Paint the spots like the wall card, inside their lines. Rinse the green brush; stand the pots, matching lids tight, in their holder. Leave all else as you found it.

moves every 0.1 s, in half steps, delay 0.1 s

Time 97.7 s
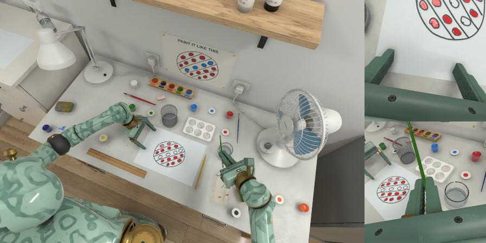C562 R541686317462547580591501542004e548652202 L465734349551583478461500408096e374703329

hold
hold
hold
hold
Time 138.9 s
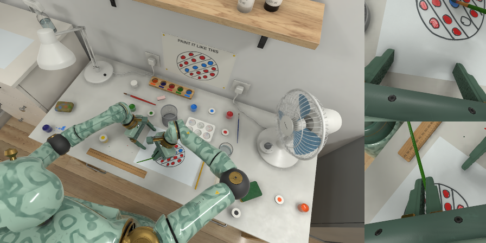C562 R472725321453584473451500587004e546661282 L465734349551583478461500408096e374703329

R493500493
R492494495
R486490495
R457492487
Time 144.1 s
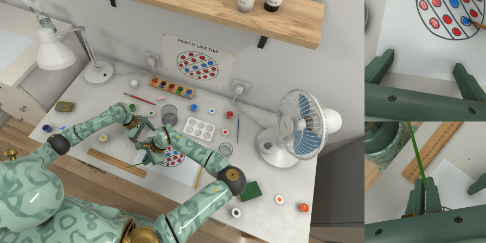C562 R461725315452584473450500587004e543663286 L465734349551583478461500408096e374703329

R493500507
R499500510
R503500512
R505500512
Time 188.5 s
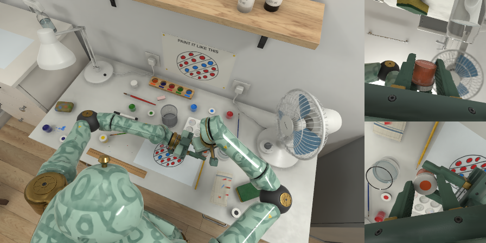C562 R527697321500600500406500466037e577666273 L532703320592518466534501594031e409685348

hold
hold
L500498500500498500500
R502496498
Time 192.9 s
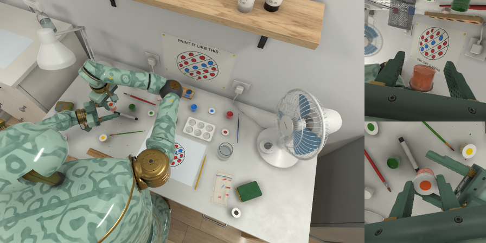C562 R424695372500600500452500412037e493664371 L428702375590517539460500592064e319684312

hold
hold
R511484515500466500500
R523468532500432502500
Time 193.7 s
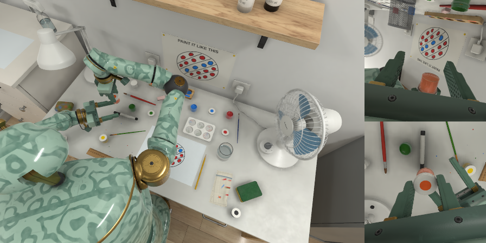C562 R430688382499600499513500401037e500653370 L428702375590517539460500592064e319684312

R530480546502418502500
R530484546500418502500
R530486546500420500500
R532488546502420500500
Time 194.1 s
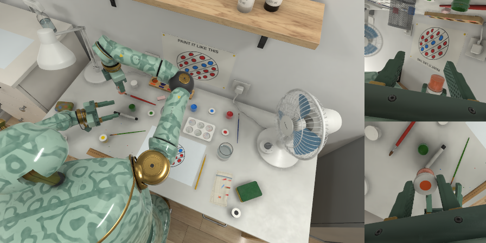C562 R436684392498600498567500426037e504646368 L428702375590517539460500592064e319684312

R532490548502418502500
R532494548500418502500
R534498549500418500500
R534500549500418498500
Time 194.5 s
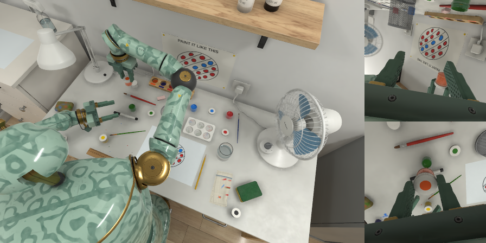C562 R442682401498600496595500470037e505642367 L428702375590517539460500592064e319684312

R532502548500418500500
R530504546500418500500
R530510544502418500500
R529512542502418500500
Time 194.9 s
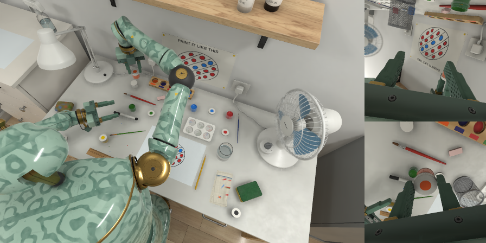C562 R450684413502600495593500537037e502638367 L428702375590517539460500592064e319684312

R529516540500418498500
R527522540500418498500
R525528538502418498500
R523532534502418498500
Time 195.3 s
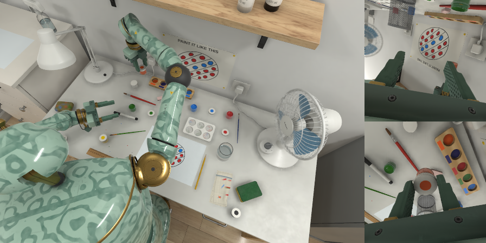C562 R456688422505600496554500584037e499639368 L428702375590517539460500592064e319684312

R520536530502418498500
R518542529500420498500
R518548527500420498500
R516550525502418500500
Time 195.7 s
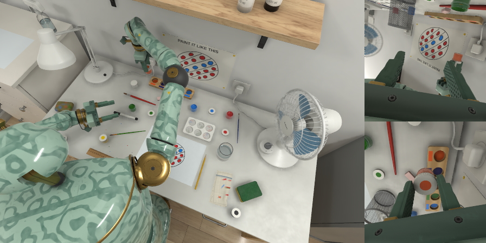C562 R460696429507600500504500600037e498642369 L428702375590517539460500592064e319684312

R516552523502418500500
R516556523502422498500
R512566521502430498500
R509572517502444498500
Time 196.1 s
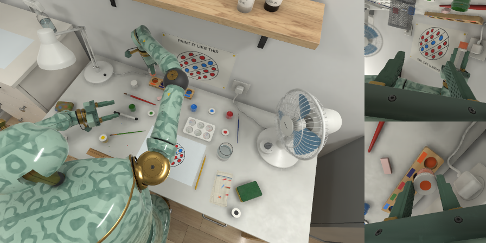C562 R463709435507600505441500581037e498650370 L428702375590517539460500592064e319684312

R507548507502468500500
hold
R500498498
R500496498500500500500
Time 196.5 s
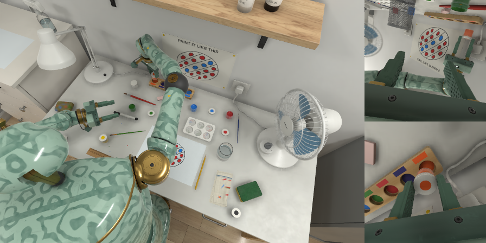C562 R464718436506600507426500567037e498653370 L428702375590517539460500592064e319684312

hold
hold
R500498498
hold
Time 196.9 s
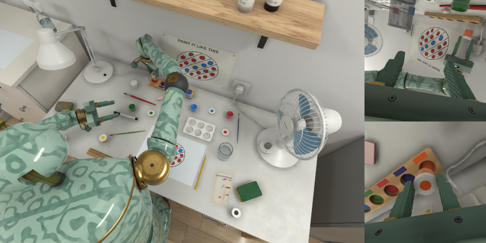C562 R464718436506600507426500567037e498653370 L428702375590517539460500592064e319684312

hold
hold
hold
hold
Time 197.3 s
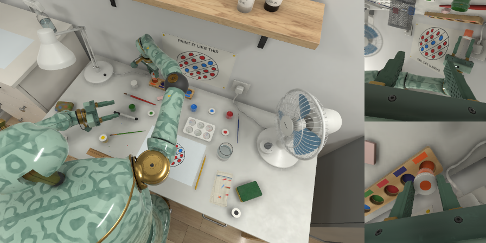C562 R464718436506600507426500567037e498653370 L428702375590517539460500592064e319684312

hold
R496516502
R492532505
R494534504
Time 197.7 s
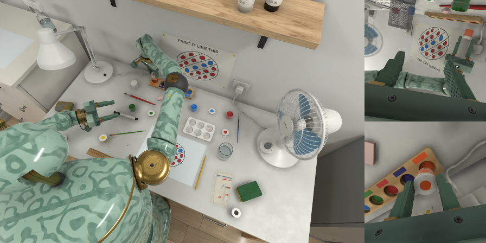C562 R464719437506600507426500567037e498654371 L428702375590517539460500592064e319684312

R498526502
R500522500
R500522498
R500514498
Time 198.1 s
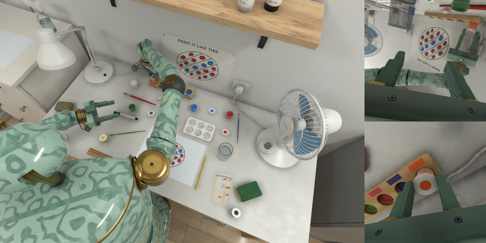C562 R463726437506600506426500567037e496658371 L428702375590517539460500592064e319684312

hold
hold
hold
hold
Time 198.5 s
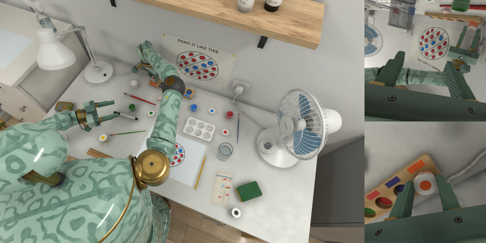C562 R463727437506600507426500567037e496658371 L428702375590517539460500592064e319684312

hold
hold
hold
R500498500
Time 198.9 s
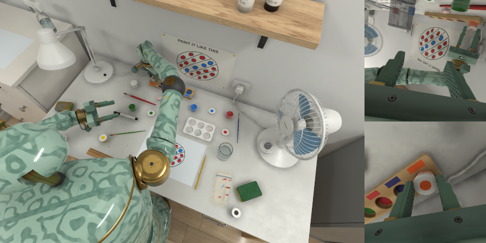C562 R463727437506600507426500567037e496658371 L428702375590517539460500592064e319684312

hold
hold
hold
R500500498500500500510
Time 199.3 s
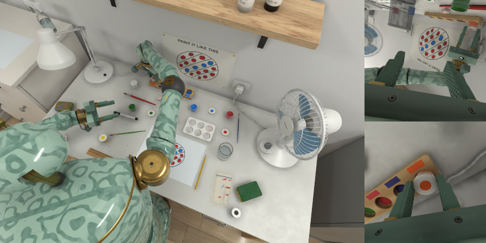C562 R463727437506600506426500567037e495658371 L428702375590517539460500592064e319684312

R500500498500500500509
hold
hold
R502490496
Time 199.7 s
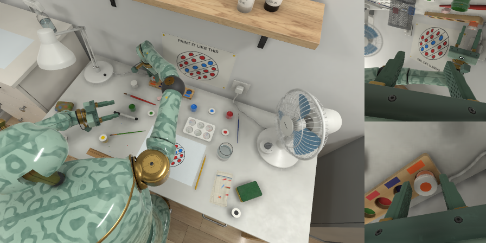C562 R463728437506600506426500567046e495659371 L428702375590517539460500592064e319684312

R501454484500506500500
R499422464498516502500
R498442424496534504500
R499480392496550504506
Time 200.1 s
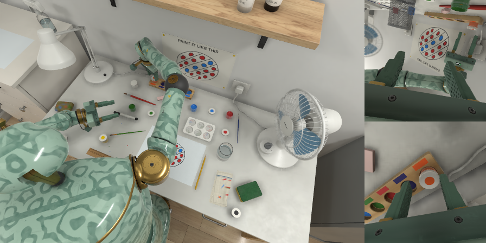C562 R463717432505600506432500573046e504651369 L428702375590517539460500592064e319684312

R498502376496558504500
R496504374496558506500
R496504374494558506500
R498508376494558506500
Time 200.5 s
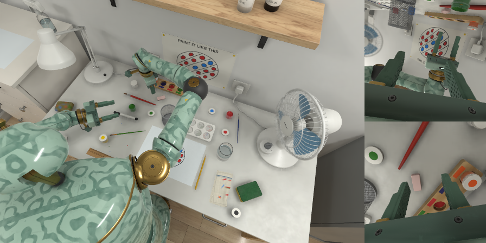C562 R463717409504600503462499593052e518651363 L428702375590517539460500592064e319684312

R499528392496550506500
R497542416498540504500
R498532452498522502500
hold
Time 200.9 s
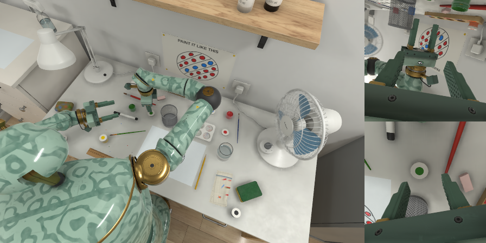C562 R463723385500600501500499600052e529656357 L428702375590517539460500592064e319684312

hold
R500498498498500500500
hold
R500504498
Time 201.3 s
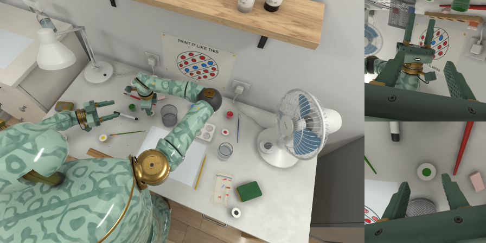C562 R463724385500600500501500600052e529656357 L428702375590517539460500592064e319684312

R500524502
R500546504
R500550504
R500542500
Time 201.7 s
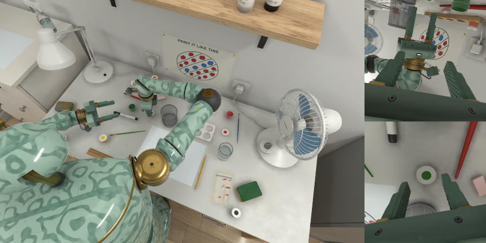C562 R462731385500600499501501600052e528660357 L428702375590517539460500592064e319684312

R500528498
R500514498502500500492
R500504500
R500500500500500500500
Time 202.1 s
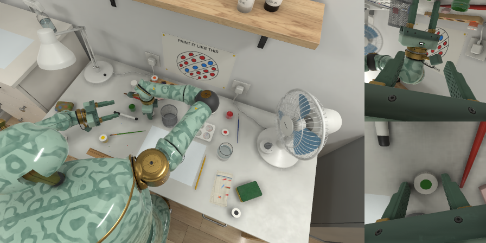C562 R462736385500600500501500600052e528662358 L428702375590517539460500592064e319684312

hold
R500498498500500500460
R500498498500500500460
R500498500500500500490
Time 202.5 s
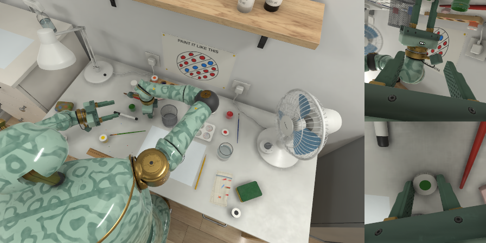C562 R462736385500600500501500600037e528662358 L428702375590517539460500592064e319684312

R500498500500500500490
R500492500500498500490 L494498496500498500500
R492458503500488500500 L455492484500488500500
R481426510500474500500 L413486467500478500500
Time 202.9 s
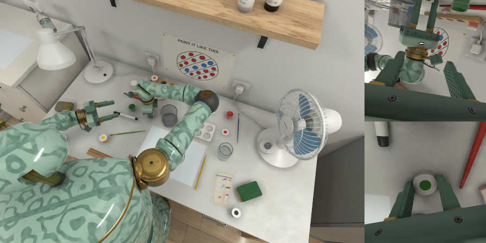C562 R462735386500600500500500600037e527661358 L428702375590517540460500591064e319684312

R463436517500450500500 L392480458500472500500
R450466528500428500500 L391482461500470500500
R443488535500418500500 L391484463500472500500
R441492535502418500500 L393484460500472500500
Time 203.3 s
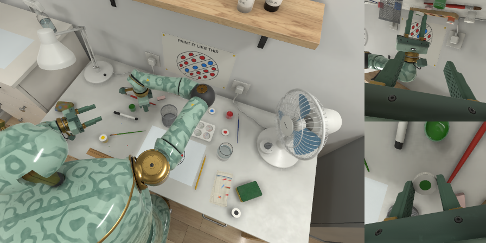C562 R454724391500600499458501591037e518655363 L404699366580517558441500581064e301661297

R442490533502418502500 L394482456500472500500
R448492532502422502500 L394482456500472500500
R467496519502450500500 L392484458500472500500
R488498505 L401484462500474500500
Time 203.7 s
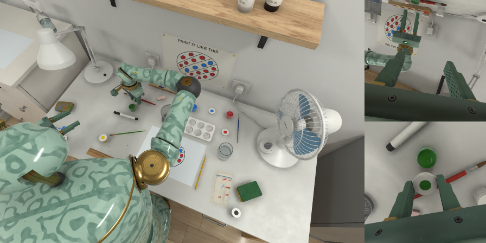C562 R442722398500600500416500554037e507652368 L381695357566517573425500567064e291657272

L440490475500484500500
hold
L498500500
hold
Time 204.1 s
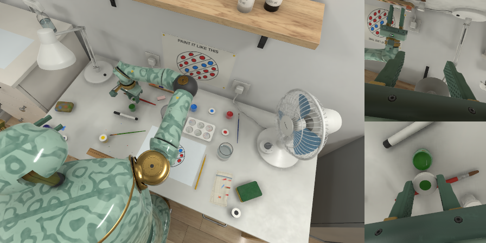C562 R441722398500600500414500551037e507652368 L370694353558517579419500559064e289658262

R498500494
R486512477
R475526462
R480526470
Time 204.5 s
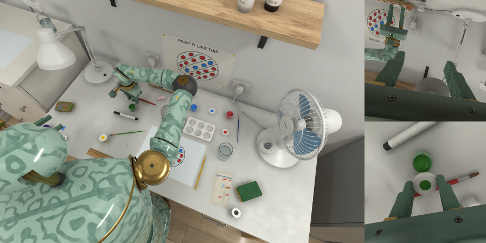C562 R439724395500600500414500551037e506654369 L370694353558517579419500559064e289658262

R491516487
R500512496
R502512500
R500508500
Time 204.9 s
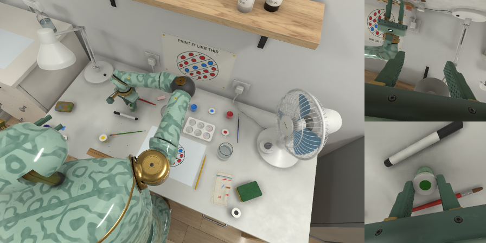C562 R437728392500600500414500551037e505655369 L370694353558517579419500559064e289658262

R500502500
hold
hold
R502502500500542500500
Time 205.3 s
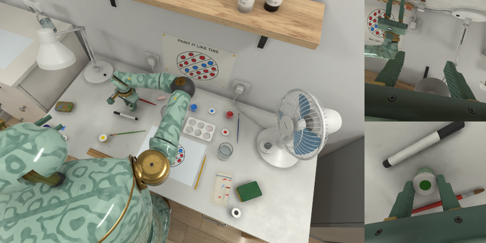C562 R437729392500600500414500551037e505656369 L370694353558517579419500559064e289658262

R502506500500586500500
R500506500500602500500
R500506500500604500500
R500506500500604502500
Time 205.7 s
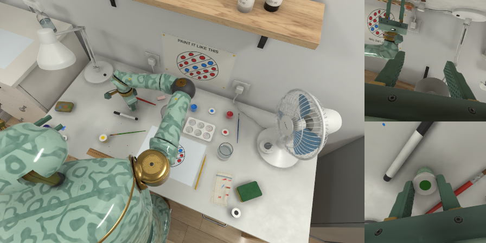C562 R437729392500600500457500590037e505659369 L370694353558517579419500559064e289658262

R502506500500604502500
R502506498500604500500
R500506498498604500500
R500506498498604500500
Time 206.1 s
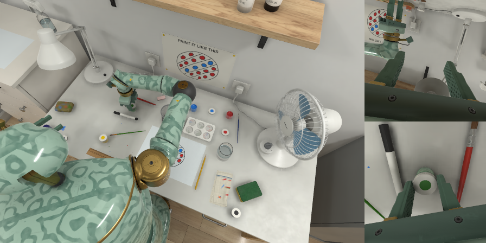C562 R438729392500600500532500595037e506663369 L370694353558517579419500559064e289658262

R500506498500604500500
R502506498500604500500
R502506498500604502500e502516498
R502506498500604502500
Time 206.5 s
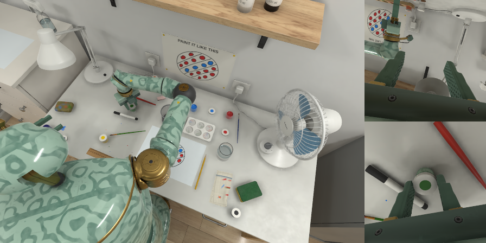C562 R438729392500600500589500546037e507666368 L370694353558517579419500559064e289658262

R500506498498604500500
R500506498498604500500
R500506498500604502500
R502506498500604502500
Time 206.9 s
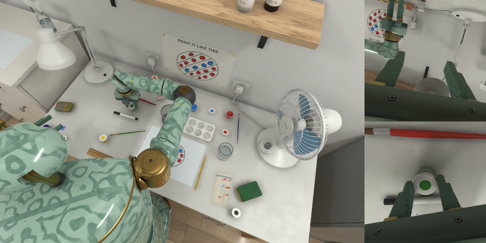C562 R438729392500600500596500471037e507670368 L370694353558517579419500559064e289658262

R502506498498604502500
R500508498498604500500
R500508498500604500500
R500508498500604500500
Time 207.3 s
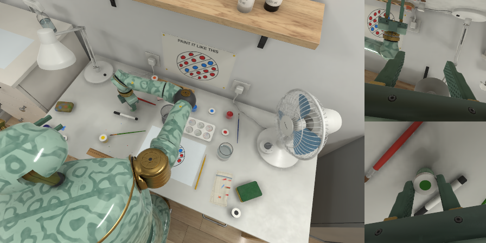C562 R438729392500600500548500412037e506675367 L370694353558517579419500559064e289658262

R500508498500604502500
R500508498500604502500
R500508498500596502500
R500508498498562500500
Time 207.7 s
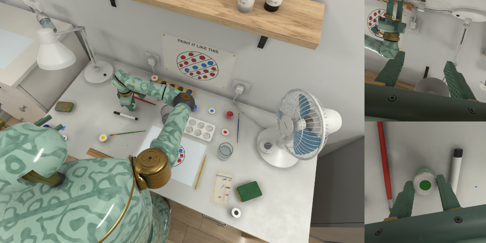C562 R438729392500600500474500403037e506680366 L370694353558517579419500559064e289658262

hold
R500506500500504500500
hold
hold
